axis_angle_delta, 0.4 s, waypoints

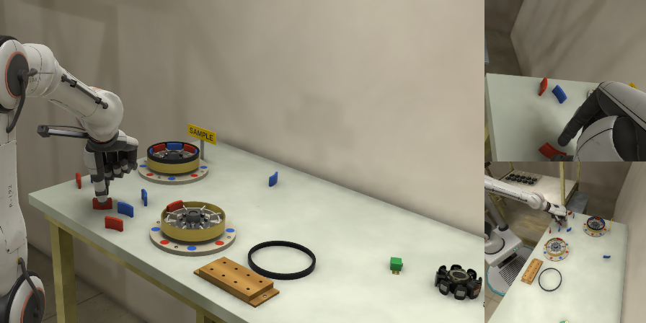R 345 479 895, 3 6 -100, 41 91 7, 4, tips 21 48 177, 22 85 179, 9 62 105, -14 57 94, -31 56 84. Base. Camera 12 -907 1544, 41 83 -37, 90 -43 4

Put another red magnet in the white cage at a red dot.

position: -0.3 0.2 -1.1; rotation: 0.72 0.21 0.66 0.1; gripper: 0.0; thumb: 0.1 0.8 -0.2; index: 0.1 -0.9 -0.2; middle: 0.0 0.0 -0.1; ring: 0.0 0.0 -0.1; little: 0.0 0.0 0.0
base: 0.0 0.0 0.0
